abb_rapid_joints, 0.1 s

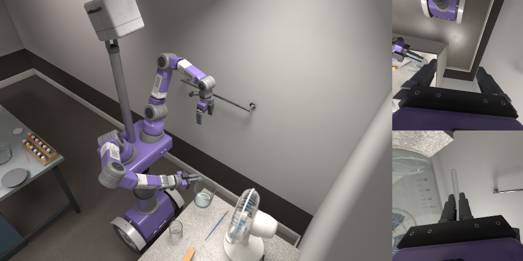R joints 31 57 33 123 -60 -28 -20, 470 41 151, 45 84 -31, -87 48 4, 12. L joints -3 -3 2 103 -20 82 8, 349 251 400, 0 0 -100, 0 100 0, 94. Torso joints 360. Camera 1015 -709 1378, -44 59 -68, 79 62 2
T_ROB_R: MoveAbsJ [30.8,56.8,32.9,123.4,-60.0,-28.1,-20.5], vmax, fine, tool0;
T_ROB_R: g_MoveTo 12.2;
T_ROB_L: MoveAbsJ [-3.2,-2.7,1.7,103.3,-20.1,81.7,8.2], vmax, fine, tool0;
T_ROB_L: g_MoveTo 94.0;
Set_torso [360.3];

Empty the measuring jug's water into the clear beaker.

T_ROB_R: MoveAbsJ [42.3,53.7,39.2,127.7,-75.5,-23.1,-5.2], vmax, fine, tool0;
T_ROB_R: g_MoveTo 0.0;
T_ROB_L: MoveAbsJ [-3.2,-2.8,1.7,103.4,-20.1,81.7,8.3], vmax, fine, tool0;
